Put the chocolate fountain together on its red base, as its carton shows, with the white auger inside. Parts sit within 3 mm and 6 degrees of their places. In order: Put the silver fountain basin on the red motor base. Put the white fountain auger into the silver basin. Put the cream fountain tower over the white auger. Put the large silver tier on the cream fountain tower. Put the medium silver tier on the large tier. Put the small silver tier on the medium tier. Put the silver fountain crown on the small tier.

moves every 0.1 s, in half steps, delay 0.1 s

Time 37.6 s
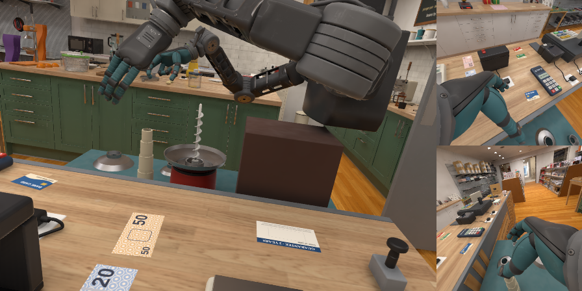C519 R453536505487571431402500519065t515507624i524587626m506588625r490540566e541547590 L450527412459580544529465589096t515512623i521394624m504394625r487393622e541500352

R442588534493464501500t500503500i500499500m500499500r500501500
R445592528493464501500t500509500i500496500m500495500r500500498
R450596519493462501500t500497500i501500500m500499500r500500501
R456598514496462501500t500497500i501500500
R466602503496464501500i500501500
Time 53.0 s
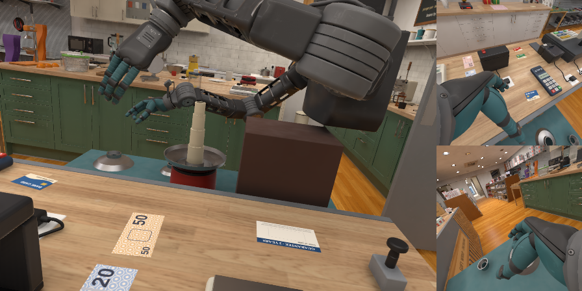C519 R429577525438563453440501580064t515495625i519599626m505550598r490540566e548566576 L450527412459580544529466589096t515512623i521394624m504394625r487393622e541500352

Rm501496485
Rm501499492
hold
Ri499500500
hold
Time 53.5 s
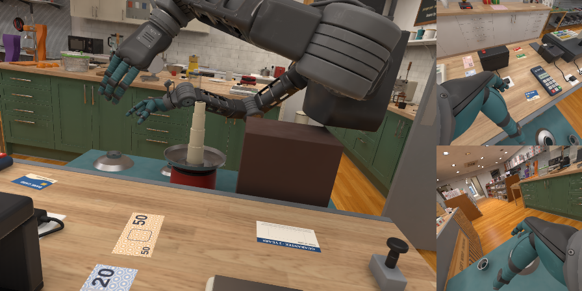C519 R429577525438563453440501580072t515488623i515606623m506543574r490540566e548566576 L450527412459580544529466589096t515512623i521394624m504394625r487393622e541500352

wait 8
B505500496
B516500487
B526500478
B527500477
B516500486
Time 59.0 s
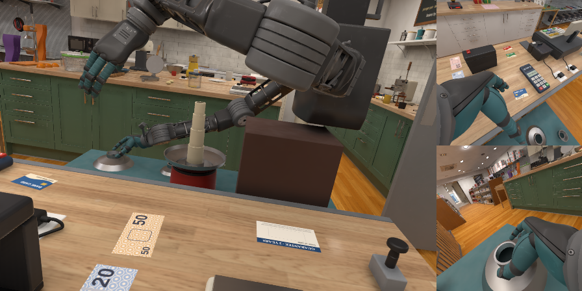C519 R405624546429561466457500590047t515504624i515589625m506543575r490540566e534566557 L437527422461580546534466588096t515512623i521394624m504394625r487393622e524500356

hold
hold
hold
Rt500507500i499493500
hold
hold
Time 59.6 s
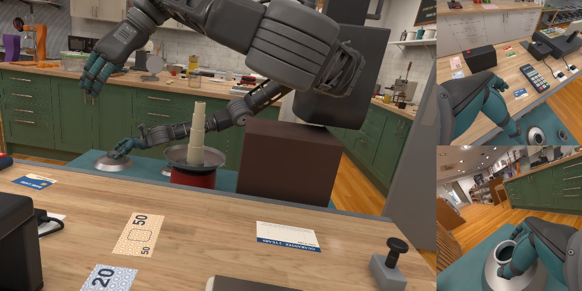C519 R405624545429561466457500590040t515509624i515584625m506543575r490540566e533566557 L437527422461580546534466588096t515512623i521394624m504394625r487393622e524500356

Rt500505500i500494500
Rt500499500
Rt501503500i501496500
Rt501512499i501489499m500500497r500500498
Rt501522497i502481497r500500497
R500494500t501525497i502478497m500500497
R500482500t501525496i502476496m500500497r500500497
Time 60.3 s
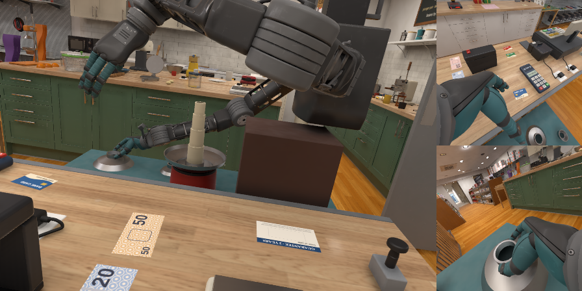C519 R405624545429562466457500590035t514512624i515580625m506543572r490540564e533566557 L437527422461580546534466588096t515512623i521394624m504394625r487393622e524500356

R507460496m500500497r500500497
R518438487498496501500t503524496i503475495m500500497
R534422479498492501500m500500497r500500497e540520556
R546416471500490500500e542516559
R552412466500490500500m500500497r500501497e539512551
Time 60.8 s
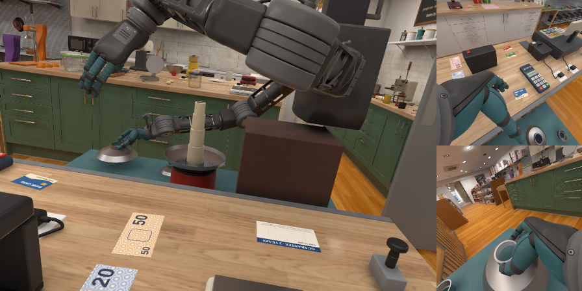C519 R412608541430561463454500589035t514512624i515580625m506544567r490540560e542570568 L437527422462580546534465588096t515512623i521394624m504394625r487393622e524500356

R552412463500490500500e532508544
R554412464500492500500m500500497r500501498e527504538
R554414464500492500500e522500531
R555412463498490501500m500501498r500501498e516498528
R554412462498490501500e512496524
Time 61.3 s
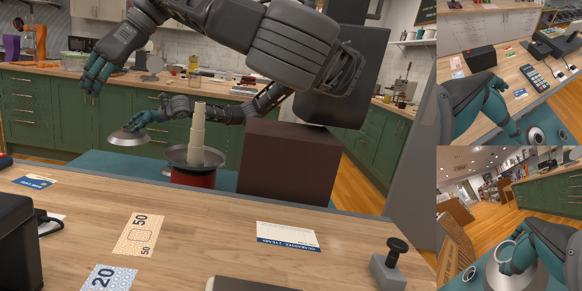C519 R427585531433561458447500585035t514512624i515580625m506544564r490542557e549571577 L437527422462580546534465588096t515512623i521394624m504394625r487393622e524500356

R555414463500490500500e507496518
R555414463500490500500e502494514
R555414463500492500500e496492511
R554412464500492500500e491490505
R554412462500490500500e487490500
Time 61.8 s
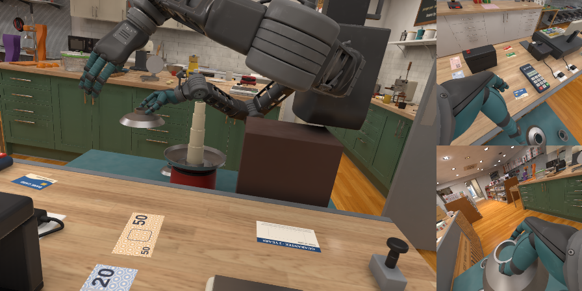C519 R442563521437561453440500580035t514512624i515580625m506544563r490542556e549569581 L437527422462580546534465588096t515512623i521394624m504394625r487393622e524500356

R554414462500490500500e482490497
R554414462498492501500e475488492
R554414462498492501500e471486488
R552418463500490500500e467484483
R548424467500492500500t504524496r500501500e467482480
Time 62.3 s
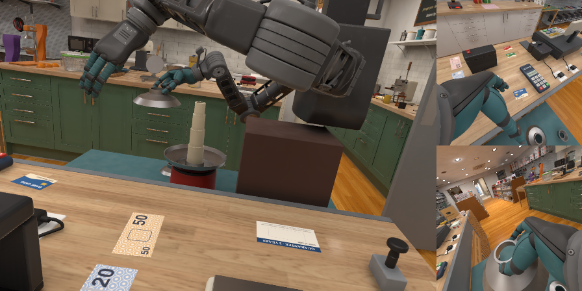C519 R457541511441561447434500575035t514512624i515580625m506544563r490542556e543566578 L437527422462580546534466588096t515512623i521394624m504394625r487393622e524500356

R540440473500494500500e470484481
R527458482500496500500
R513478491
R505490496500498500500
hold
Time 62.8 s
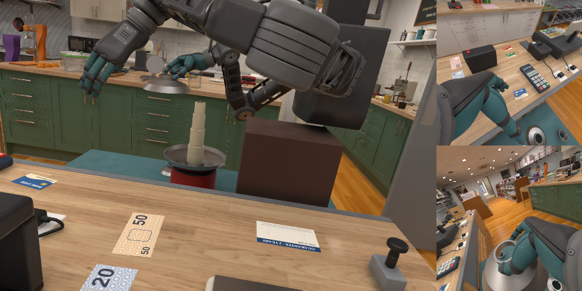C519 R463531507443561446431500572035t516512624i515580625m506544563r490543556e538564575 L437527422462580546534466588096t515512623i521394624m504394625r487393622e524500356

R500500500
hold
B496500501
B484499504
B467498509
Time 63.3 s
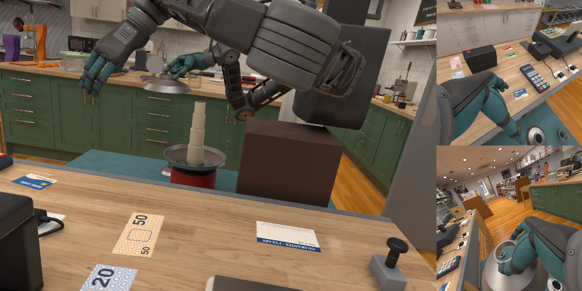C519 R464531506443561445431500572035t516512624i515580625m506544563r490543556e540564574 L438527421461580546533466588096t515512623i521394624m504394625r487393622e527500356

B454498512
B449499513
B452499512
B462499510
B478500506
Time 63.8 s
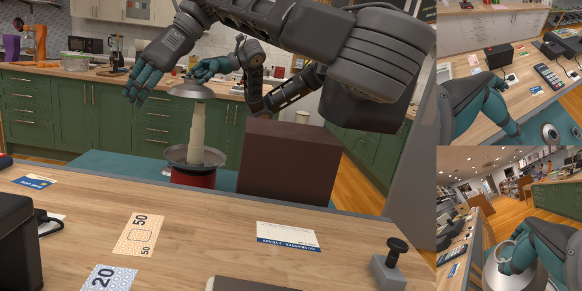C519 R489532497446561443428500569035t516512624i515580625m506544563r490543556e560564569 L466527412459580544529466589096t515512623i521394624m504394625r487393622e556500350

hold
hold
hold
hold
hold
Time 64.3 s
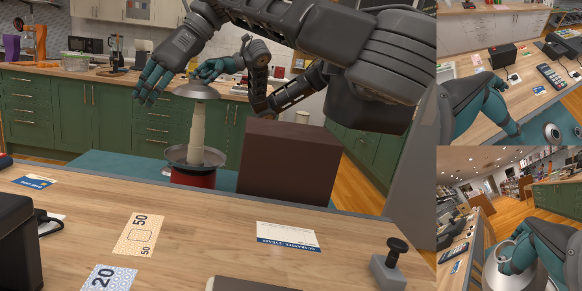C519 R490531497446561443427500569035t516512624i515580625m506544563r490543556e561564569 L468527411459580544529466589096t515512623i521394624m504394625r487393622e558500350

hold
hold
hold
hold
R506494498t501525496
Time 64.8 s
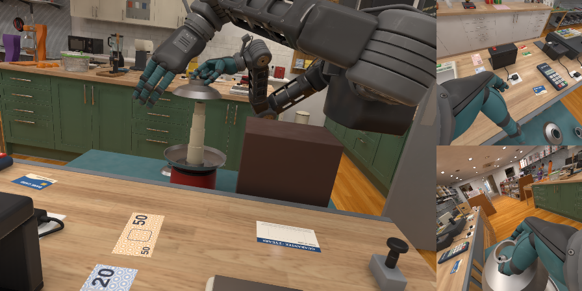C519 R490531497446561443427500569035t516512624i515580625m506544563r490543556e561564569 L468527411459580544529466589096t515512623i521394624m504394625r487393622e558500350

R512494492
R516506488500502500500
R516522488
R512526492500502500500
R506520498
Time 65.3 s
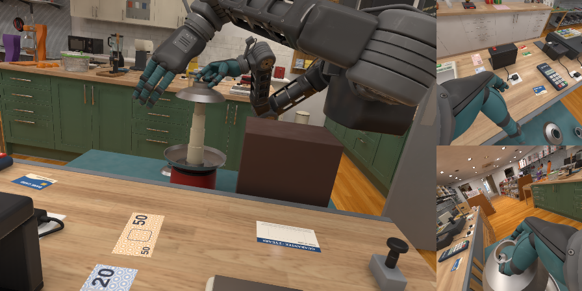C519 R493534495445561443428500570035t514512624i515580625m506544563r490543556e562566568 L468527411459580544529466589096t515512623i521394624m504394625r487393622e558500350

R500510500
hold
R500500500
R500500500
hold
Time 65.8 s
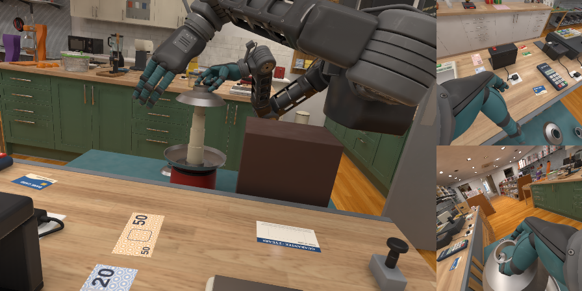C519 R493536494445561443428500570035t514512624i515580625m506544563r490543556e564566568 L468527411459580544529466589096t515512623i521394624m504394625r487393622e558500350

hold
hold
R500510500498500501500t503525496
R498524501497500503500
R498542501497500503500
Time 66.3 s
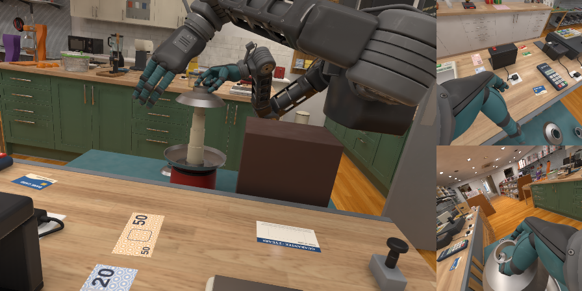C519 R493538495444560443428500570035t514512624i515580625m506544563r490543556e566568569 L468527411459580544529466589096t515512623i521394624m504394625r487393622e558500350

R498556501e535516523
R500570500e541518526
R501578502e544520523
R500580500e544520520
R500574500e538514517
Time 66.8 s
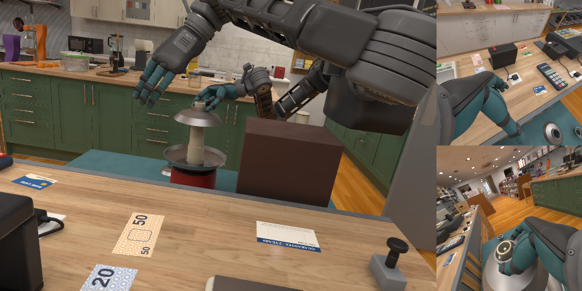C519 R493557495444559442428500570035t514512624i515580625m506544563r490543556e576573575 L468527411459580544529466589096t515512623i521394624m504394625r487393622e558501350

R500554500
R500534500
R498514501t504525496
R498504501
hold
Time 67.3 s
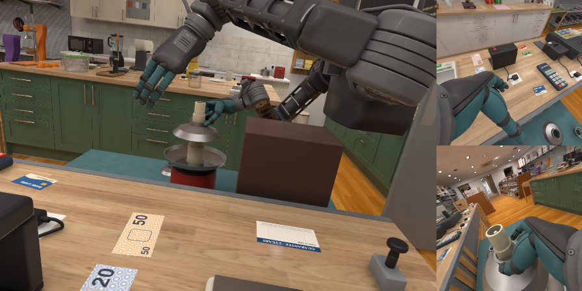C519 R493565495444559442428500570035t515512624i515580625m506544563r490543556e581574576 L468527411459580544529466589096t515512623i521394624m504394625r487393622e558500350

hold
hold
R501506502
R503514500
R503522500
R500526500
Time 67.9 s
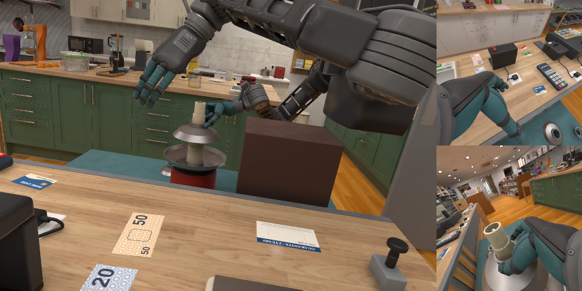C519 R493568495444559442428500570035t516512624i515580625m506544563r490543556e582575576 L468527411459580544529466589096t515512623i521394624m504394625r487393622e558500350

R500534500
R500542500e515504508
R500548500e515502508
R498546501e517504504
R500538500e515504503
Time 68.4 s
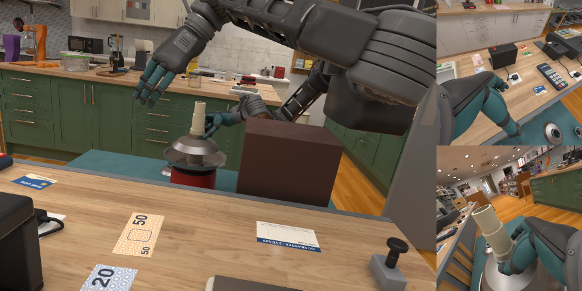C519 R493579495444559442428500570035t516512624i515580625m506544563r490543556e586576578 L468527411459580544529466589096t515512623i521394624m504394625r487393622e558500350

R500530500e511504501
R500516500e506502500
hold
R500500500
hold
Rt501519497i502482497
Rt500506500i500494500
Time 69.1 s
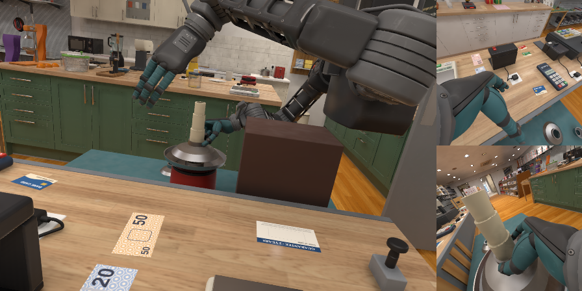C519 R493583495444559442428500570037t515511625i515581625m506544563r490543556e588576578 L468527411459580544529466589096t515512623i521394624m504394625r487393622e558500350

Rt500499500i500501500
Rt500497500i500503500
Rt500495500i500505500
Rt500494500i500506500m500499505r500498504
Rt500496500m500500506r500499505
Rt500499500i500502500m500500506r500499505
R501500502m500500506r500499506
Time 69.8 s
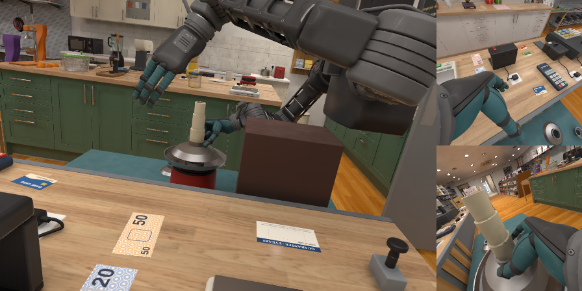C519 R493583495444559442428500570046t516505624i515588625m506544569r490542560e588576578 L468527411459580544529466589096t515512623i521394624m504394625r487393622e558500350

R507494508m500499505
R514488517r500499504
R525480526m500500502
R531476534
R532476541
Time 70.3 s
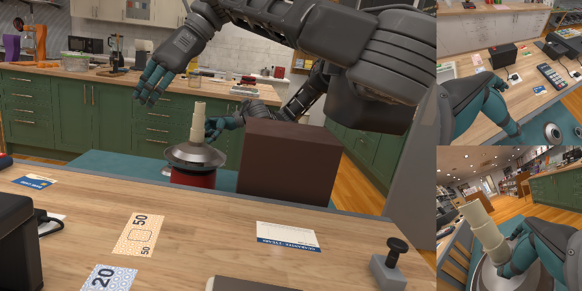C519 R498579500444559442428500570045t515506625i515588625m506543574r490541566e591575583 L468527411459580544529466589096t515512623i521394624m504394625r487393622e558500350

R523480549e522476547
R495494565500502500500e518468555
R467508581500504500500e516462555
R449520588e513462549
R444526585500502500500e508466540
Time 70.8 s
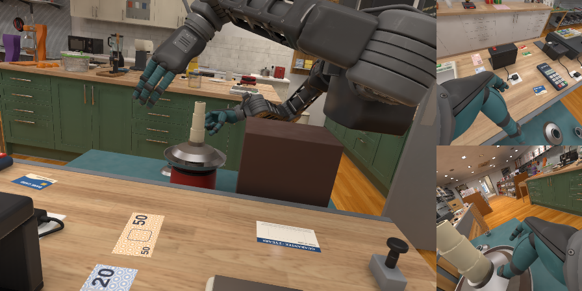C519 R495579518443559443430500571045t515506625i515588625m506543574r490541566e596567596 L468527411459580544529465589096t515512623i521394624m504394625r487393622e558500350

R443526578500504500500e503472529
R447524567e500478518
R462518548e498486513
R478512530e498494507
R490504513501502502500e498498501
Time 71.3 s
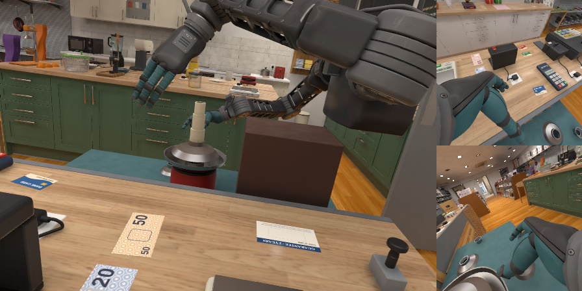C519 R483584533442559444431501572045t515506625i515588625m506544574r490541566e597562601 L468527411459580544529466589096t515512623i521394624m504394625r487393622e558501350

hold
hold
R500502500
B501500501
B508500508
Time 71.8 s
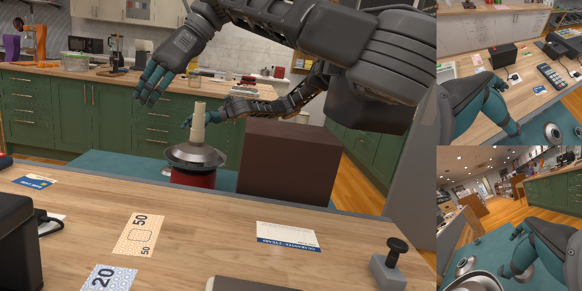C519 R483585534441559445431500573045t515506625i515588625m506544574r490541566e596562601 L468527411459580544529466589096t515512623i521394624m504394625r487393622e558500350

B520500521
B534500537
B546498551
B555496561
B560494567
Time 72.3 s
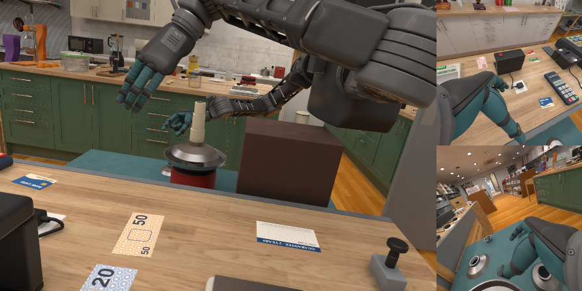C519 R458585516450559437422500562045t515506625i515588625m506544574r490541566e561562599 L461527392453580538516466593096t515512623i521394624m504394625r487393622e559500345

B561491569
B557488567
B550487561
B541487551
B530489538
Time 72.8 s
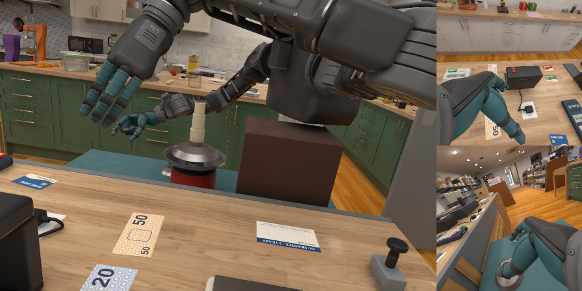C519 R424584486466559427409500542045t515506625i515588625m506544574r490541566e506562591 L456527366446580526494466594096t515512623i521394624m504394625r487393622e563500343

B518493523
hold
hold
hold
hold
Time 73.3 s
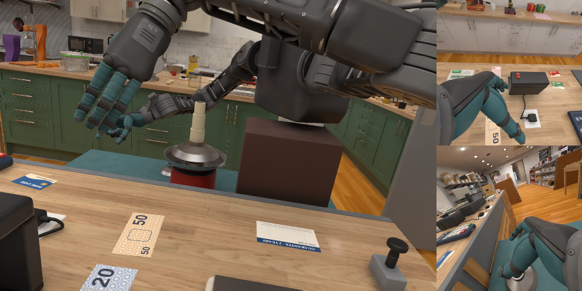C519 R421585481469559426408500539045t515506625i515588625m506544574r490541566e497562589 L456527363445580524490465593096t515512623i521394624m504394625r487393622e564500344

hold
hold
hold
R496510498i500499500
R489524496502498499500t500507500i501493500m500500499r500500499
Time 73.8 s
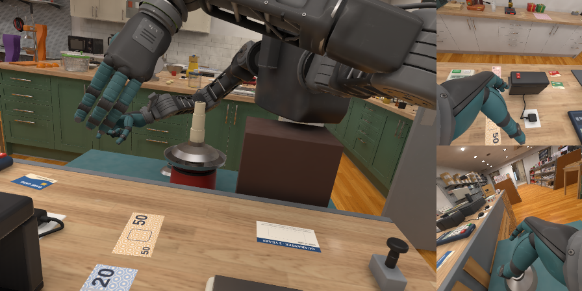C519 R420585481469559426408500539045t515506625i515587625m506544574r490541566e497562589 L456527363445580524490466593096t515512623i521394624m504394625r487393622e564500344

R482548497502496499500t499502500i500498500m499500500r500500501
R477566498503494497500t500508500i501492500m500500499r500500499
R477586498504492499500t500498500i500503500m500500501r500500501e500512484
R475594498504492499500
R478592495504492499500
